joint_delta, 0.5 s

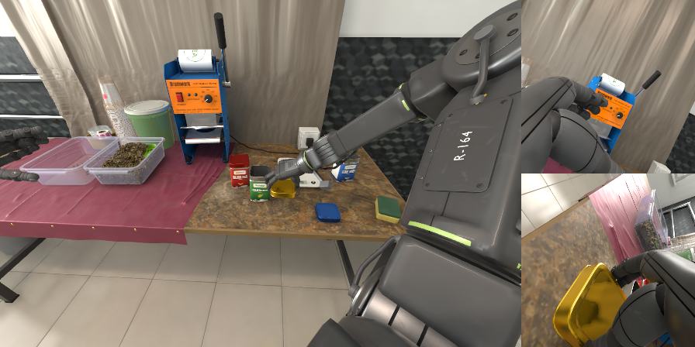R joints -7 135 -34 115 -142 -16 -139, 440 -445 120, 29 -25 -92, 71 70 4, 76, tips 12 -4 105, 20 84 105, 5 85 105, -8 34 48, -18 34 43. L joints 56 17 -18 87 95 -55 28, 587 24 350, -21 -97 -16, -88 25 -39, 81, tips 13 10 103, 18 -89 104, 3 -89 105, -11 -90 102, -24 -88 86. Torso joints 574. Camera 119 -60 513, 61 -55 -57, -67 -74 0

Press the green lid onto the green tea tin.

R378513570298496376566485t503545496i499476501m499479499r500500500l500501500 L500500500501499500501500
